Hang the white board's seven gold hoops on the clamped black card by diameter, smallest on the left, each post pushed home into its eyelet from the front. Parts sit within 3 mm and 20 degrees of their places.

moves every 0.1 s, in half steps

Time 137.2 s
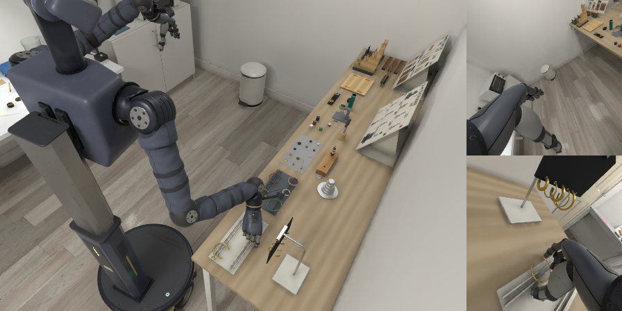C549 R528783389500600499497499400045t515505624i515587625m506543574r491540566l478538559e465710372 L437657543500600500457500410096t515512623i521394624m504394625r487393622l472396602e359651536

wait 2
Rt500505500i500496500
Ri500495500
Rt500505500i500495500
Rt500505500i500495500
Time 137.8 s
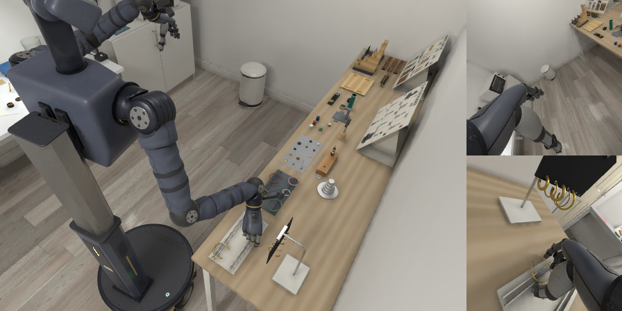C549 R528783389500600499497499400039t515510624i515583625m506543574r491540566l478538559e465710373 L437657543500600500457500410096t515512623i521394624m504394625r487393622l472396602e359651536

Ri500495500
Rt500504500i500495500
Rt501500500i500499500
Rt501505500i500496500m500500499l501501500
Rt501507500i501493500m500500497r500500497l501501498
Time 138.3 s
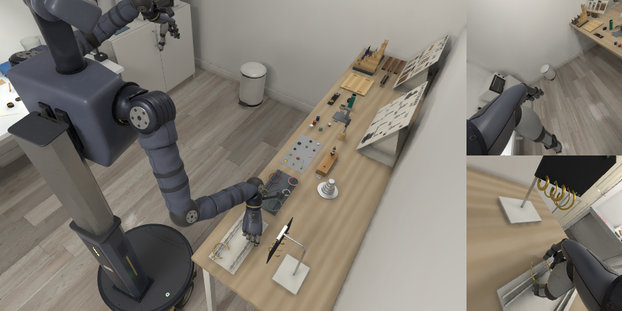C549 R528783389500600499497499400035t515511624i515579625m506543574r491540565l479539559e465710373 L437657543500600500457500410096t515512623i521394624m504394625r487393622l472396602e359651536

hold
Rt501509499i501492499m500500497l500500497
Rm500500497r499500497
Ri500493499m500500497l500500498
Rm500500497r500500497l500501498
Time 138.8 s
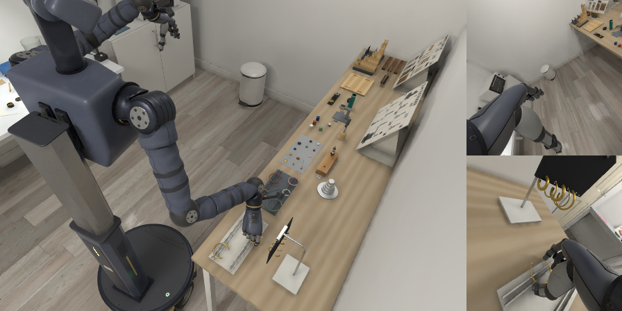C549 R528783389500600499497499400034t515512624i515578625m506543569r490540561l479539555e465710372 L437657543500600500457500410096t515512623i521394624m504394625r487393622l472396602e359651536

R500494500
R500486500m500500497r500501498l500501498
R500482500
R499480498
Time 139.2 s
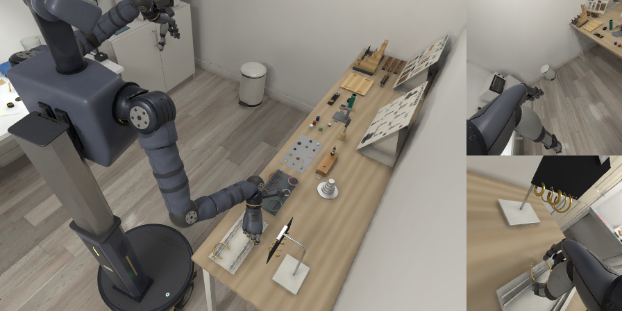C549 R528780389500600499497499400034t515512624i515579625m506544566r490541559l478541553e464710372 L437657543500600500457500410096t515512623i521394624m504394625r487393622l472396602e359651536

R500478500t500508500m500501499r500501499l500501499
R498480501
R498488501
R500496500
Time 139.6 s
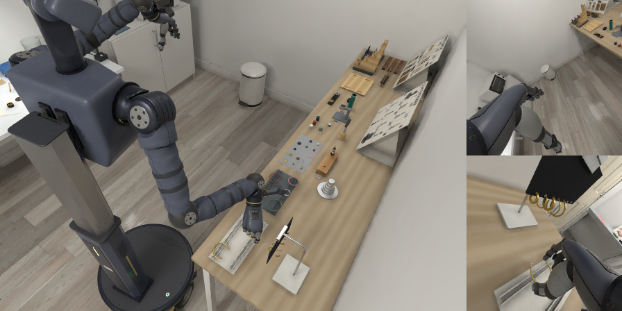C549 R528776389500600499497499400034t515512624i515579625m506544565r490542558l478542552e464710370 L437657543500600500457500410096t515512623i521394624m504394625r487393622l472396602e359651536

hold
hold
R497490495508484489500
R493480490518470478500e452472432
R489476485522464472500
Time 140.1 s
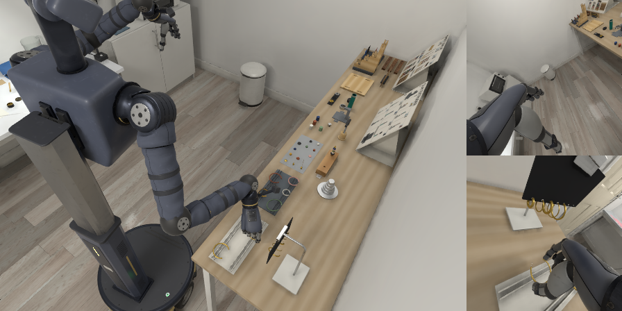C549 R527774388510599508512507401034t515512624i515578625m506544565r490542558l478542552e459707363 L437658543500600500457500410096t515512623i521394624m504394625r487393622l472396602e359651536

R490478483524464471500
R490480478525464473500
R491482476527466474500
R491482471529468473500e433432437
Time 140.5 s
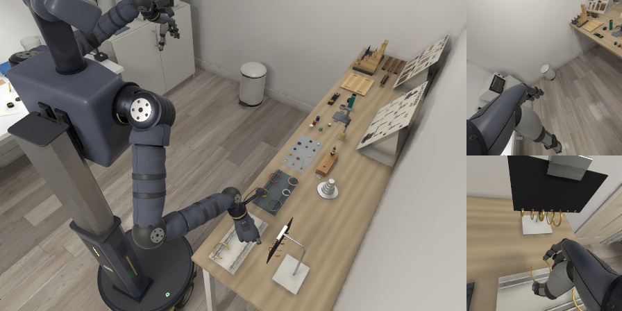C549 R526769385525592531540520410034t515512624i515578625m506544565r490542558l478542552e444696348 L437657543500600500457500410096t515512623i521394624m504394625r487393622l472396602e359651536

R489482468531468472500e436428444
R487482464534470473500e441432455
R488482459536474472500e446438466
R488482455537478471500e456450477
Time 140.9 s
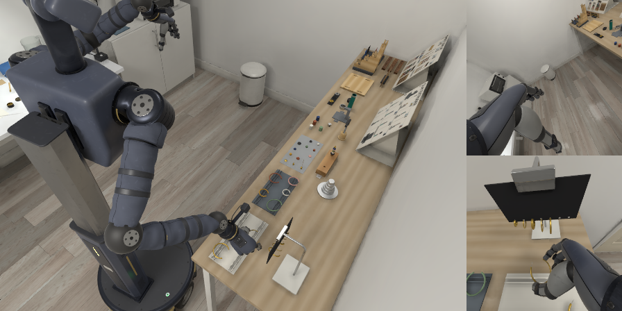C549 R524764378532575558562529427034t515512624i515578625m506544565r490542558l478542552e432682338 L437657543500600500457500410096t515512623i521394624m504394625r487393622l472396602e359651536

R489484452539482470500e463466487
R495484452540488468500
R497486451540494468500
R500490453539500466500
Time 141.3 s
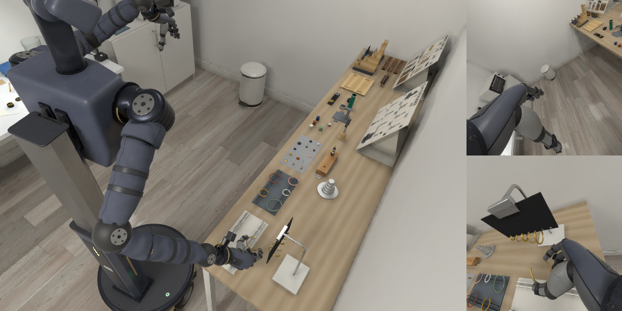C549 R523761370540550577574532441034t515512624i515578625m506544565r490542558l478542552e426678337 L437657543500600500457500410096t515512623i521394624m504394625r487393622l472396602e359651536

R506492457538504464500
R513492463536508463500
R521494466534510464500e517566545
R527498474528510469500
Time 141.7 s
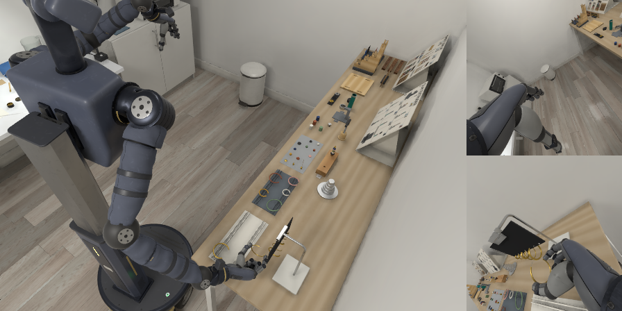C549 R527758360554511584580526445034t515512624i515578625m506544565r490542558l478542552e428689345 L437657543500600500457500410096t515512623i521394624m504394625r487393622l472396602e359651536

R533500480519510475500
R533498485511506486500t499508499r500501499
R526498490504502494500
R516498492
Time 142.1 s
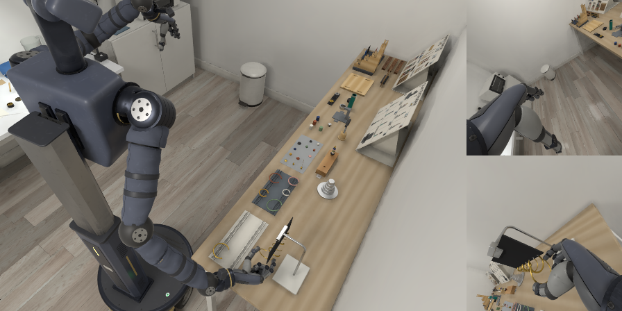C549 R533757357557500582580522444034t514512624i515579625m506544565r490542557l478542552e435696349 L437657543500600500457500410096t515512623i521394624m504394625r487393622l472396602e359651536

R508500494
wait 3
R500500500
hold
hold
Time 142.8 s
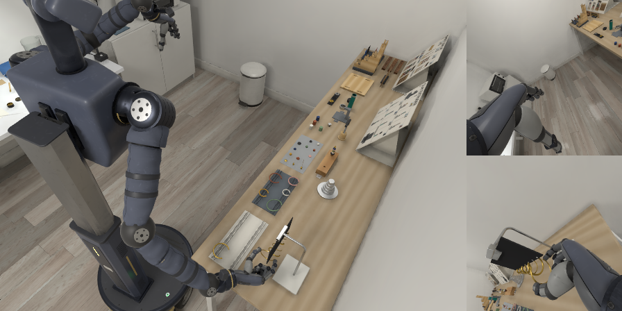C549 R534757357557500582580522444034t513512624i515579625m506544565r490543557l478542552e436696349 L437657543500600500457500410096t515512623i521394624m504394625r487393622l472396602e359651536

R500498500503502501500
R502498499506502504500
R504498498505502502500
R504500498
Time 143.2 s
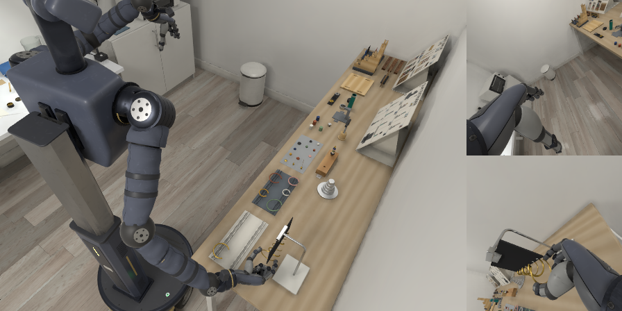C549 R534756356558498581579525444034t513512624i515579625m506544565r490543557l478542552e436696349 L437657543500600500457500410096t515512623i521394624m504394625r487393622l472396602e359651536

R504500498t502508499
R504500498
R503500496
hold
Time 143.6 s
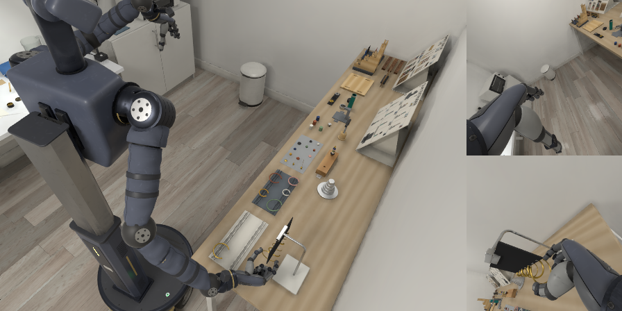C549 R535757356559499581579525444034t515512624i515579625m506544565r490543557l478542552e437696349 L437657543500600500457500410096t515512623i521394624m504394625r487393622l472396602e359651536

R500500500
hold
hold
R504500498
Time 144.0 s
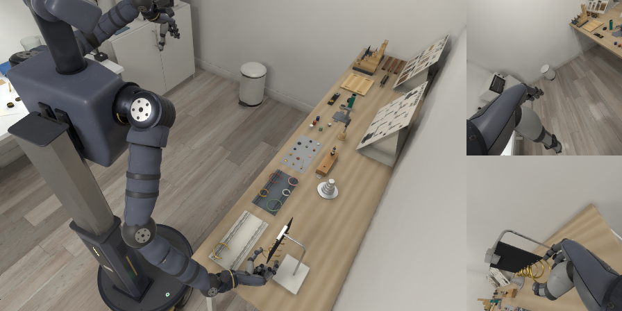C549 R535757356559499581579525444034t515512624i515579625m506544565r490543557l478542552e437696349 L437657543500600500457500410096t515512623i521394624m504394625r487393622l472396602e359651536

R505500496499500498500
R506500495498500496500
R509500496
R507500497
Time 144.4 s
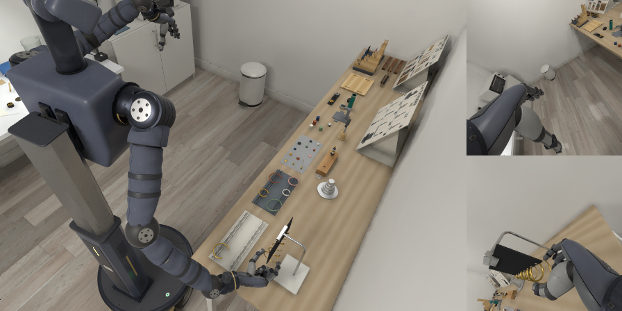C549 R537757355558498581579523443034t515512624i515578625m506544565r490543557l478542552e439697349 L437657543500600500457500410096t515512623i521394624m504394625r487393622l472396602e359651536

R504500498500502500500
Rt500508500
hold
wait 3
R497500499t500504500i500496500
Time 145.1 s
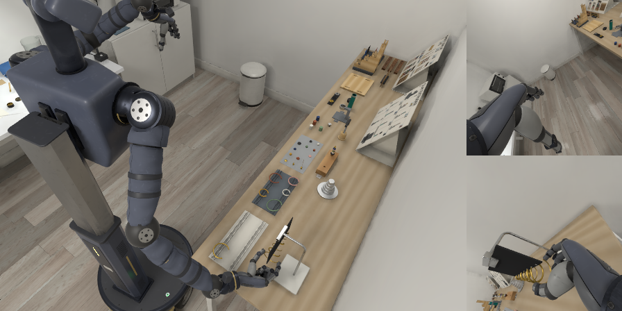C549 R537757355559498581579523443035t514512624i515578625m506544565r490543557l478542552e439697350 L437657543500600500457500410096t515512623i521394624m504394625r487393622l472396602e359651536

Rt500500499i500500501
R498500496t500498500i500501500
R496500497499500503500t500497500i500502500
R491500495495504513500t500496500i500504499
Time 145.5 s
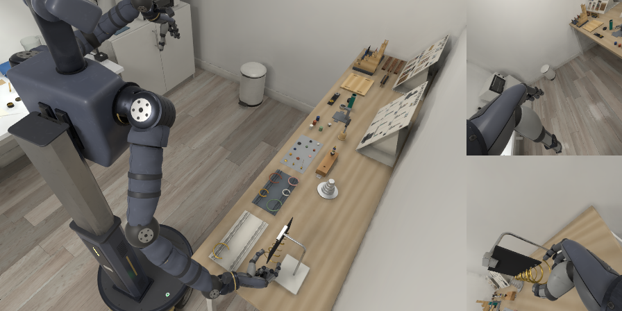C549 R537757354559499581579523443037t514510624i515580626m506544565r490543557l478542552e439697349 L437657543500600500457500410096t515512623i521394624m504394625r487393622l472396602e359651536

R482498495491506528500t500493500i500509500m500499502r500500502l500500502
R472498498487510539500t501491500i501512500m500499505r500498503l500498504
R466500503484512545500m500499507r500497504l500499503
R460502510483512548500m500500506r500498504l501498503
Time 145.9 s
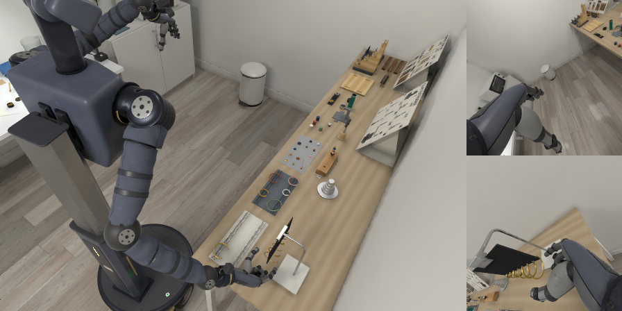C549 R531758354562522575566538435051t515502624i515592626m506543569r490541560l478540555e428686342 L437657543500600500457500410096t515512623i521394624m504394625r487393622l472396602e359651536

R457506516480512547500i500501500m500500504l501499503
R453510522476512547500m500500503r500500502
R451510528476512547500r500500502
R446512532475512545500r500500502l500500502e486478493
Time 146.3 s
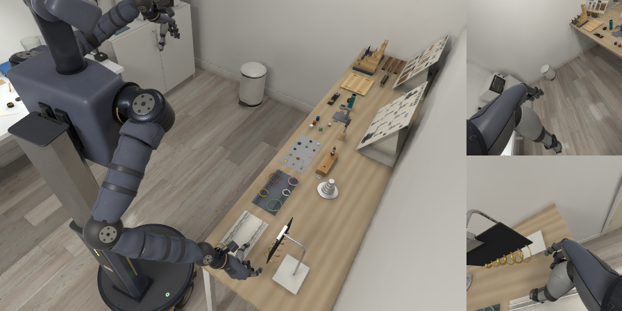C549 R521761358555555563544546422053t515500624i515593626m506543574r490540564l479539558e420676338 L437657543500600500457500410096t515512623i521394624m504394625r487393622l472396602e359651536

R446514535472512544500r500500502e495492498
R446518536469512543500e503512505
R448522540469514541500r500500501e512528512
R451522541468514540500
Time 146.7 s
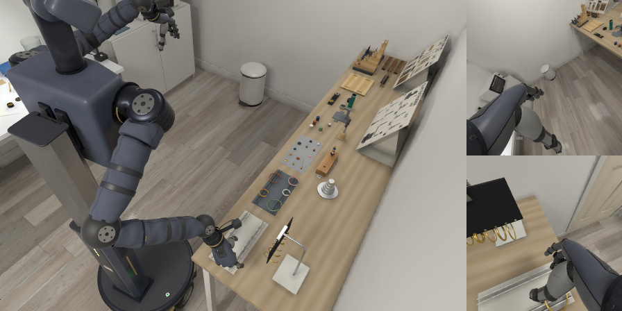C549 R508765365538582543521538410053t515500624i515593626m506543574r490540565l478539560e420678339 L437657543500600500457500410096t515512623i521394624m504394625r487393622l472396602e359651536

R453524540468514540500
R458526538465516539500
R465528534464516537500e557570537
R472532529463516535500e564570543
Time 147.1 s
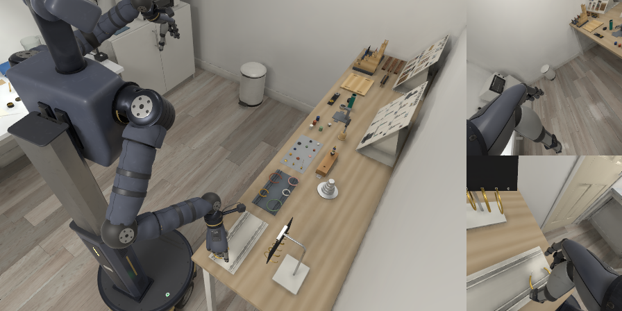C549 R497771372516597517502517401053t515500624i515593626m506543574r490540566l478539560e428690346 L437657543500600500457500410096t515512623i521394624m504394625r487393622l472396602e359651536

R479532525466516531500e572560541
R489528519477512522500e561536526
R497524508489506510500e539516513
R498516501
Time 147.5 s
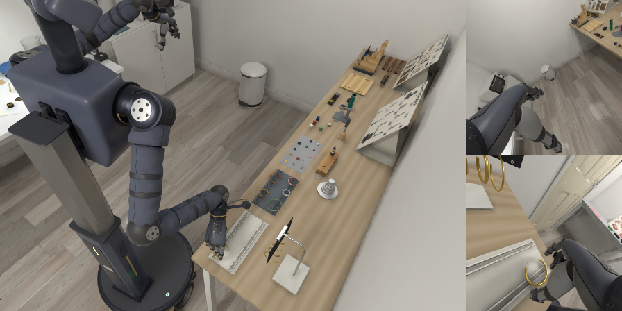C549 R494777375501600499492499400053t515500624i515593626m506543574r490540566l478539560e439699352 L437657543500600500457500410096t515512623i521394624m504394625r487393622l472396602e359651536

R498506501499500503500
hold
hold
R502500499
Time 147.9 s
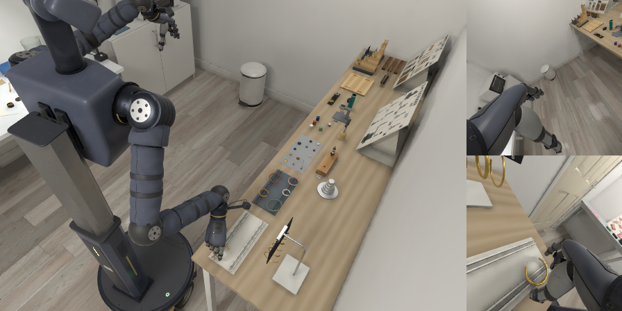C549 R493777375500600499492499400053t515500624i515593626m506543574r490540566l478539560e440699352 L437657543500600500457500410096t515512623i521394624m504394625r487393622l472396602e359651536

hold
hold
R502500499
hold
